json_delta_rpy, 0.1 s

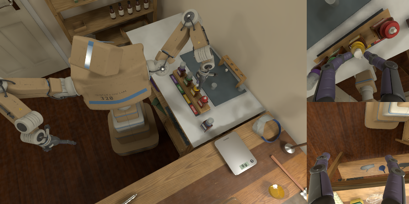R 301 -363 185, 0 0 -100, 0 100 0, 126, tips 0 -74 146, 0 74 147. L 112 516 166, 0 0 -100, 94 -33 0, 26, tips 0 22 146, 0 -21 147. Base. Camera 617 96 1145, -42 10 -90, 25 97 -1

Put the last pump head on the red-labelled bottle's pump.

{"left": {"position": {"x": 0.5, "y": 6.5, "z": 5.9}, "rotation": {"roll": 0.5, "pitch": 0.2, "yaw": 0.5}, "grip": 0.32, "thumb": {"thumb_x": 0.0, "thumb_y": -1.6, "thumb_z": 0.1}, "index": {"index_x": 0.0, "index_y": 0.9, "index_z": 0.1}}}
